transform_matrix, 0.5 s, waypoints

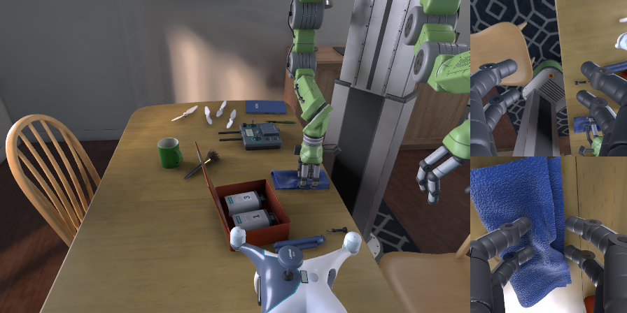R 280 17 29, -1 -1 -100, 73 69 -2, 35, tips 18 -26 147, 18 25 147, -18 26 147, -18 -26 147. L 415 417 291, 0 -1 -100, 66 -75 1, 67, tips 18 41 146, 18 -41 147, -18 -42 147, -18 42 146. Camera 1032 475 672, -57 -62 -54, -74 68 0
right matrix: -0.688 0.726 -0.013 0.280 0.726 0.688 -0.012 0.017 0.000 -0.017 -1.000 0.029; gripper: 0.035; thumb: 0.018 -0.026 0.147; index: 0.018 0.025 0.147; middle: -0.018 0.026 0.147; ring: -0.018 -0.026 0.147
left matrix: 0.747 0.665 0.003 0.415 0.665 -0.747 -0.007 0.417 -0.002 0.007 -1.000 0.291; gripper: 0.067; thumb: 0.018 0.041 0.146; index: 0.018 -0.041 0.147; middle: -0.018 -0.042 0.147; ring: -0.018 0.042 0.146

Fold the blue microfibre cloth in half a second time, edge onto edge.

right matrix: -0.688 0.726 -0.013 0.281 0.726 0.688 -0.011 0.018 0.001 -0.017 -1.000 0.037; gripper: 0.044; thumb: 0.018 -0.030 0.147; index: 0.018 0.030 0.147; middle: -0.018 0.029 0.147; ring: -0.018 -0.029 0.147
left matrix: 0.747 0.665 0.003 0.415 0.665 -0.747 -0.006 0.417 -0.002 0.007 -1.000 0.291; index: 0.018 -0.042 0.147; ring: -0.018 0.041 0.146
